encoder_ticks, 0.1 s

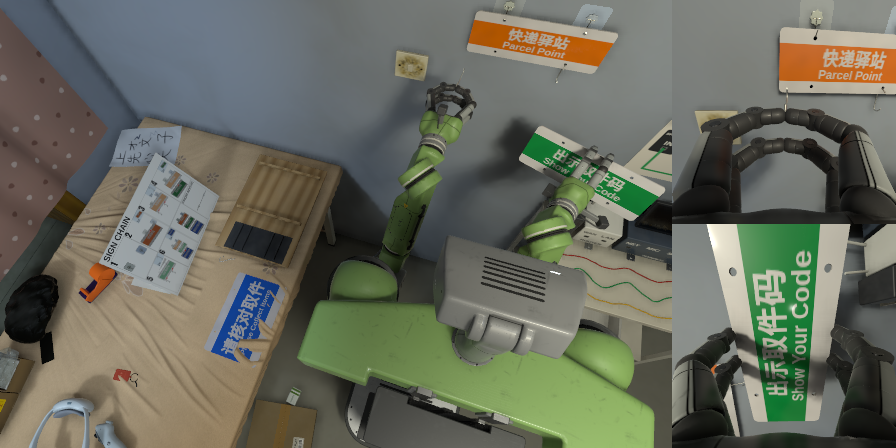R joints -20 -19 78 102 104 114 -25, 531 -201 561, 89 -34 -30, -28 11 -96, 104, tips 18 -61 148, 18 59 147, -18 59 147, -18 -60 147. L joints -8 -17 84 87 16 -71 112, 614 135 653, 99 -8 6, -8 -100 1, 0, tips 18 7 130, 18 -6 130, -18 -5 130, -18 6 130. Torso joints 736. Base. Camera -121 125 1416, 38 20 -90, 32 -94 -7
1820,1831,2940,3210,3231,3340,1762,104,18,-61,148,18,59,147,-18,59,147,-18,-60,147,1953,1855,3006,3037,2226,1239,3320,0,18,7,130,18,-6,130,-18,-5,130,-18,6,130,736,0,0,2048

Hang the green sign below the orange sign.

1820,1829,2937,3213,3232,3338,1764,89,18,-41,149,18,22,146,-18,20,146,-18,-18,146,1930,1894,3011,3024,2231,1141,3365,0,18,4,129,18,1,126,-18,1,126,-18,-1,126,737,0,0,2048
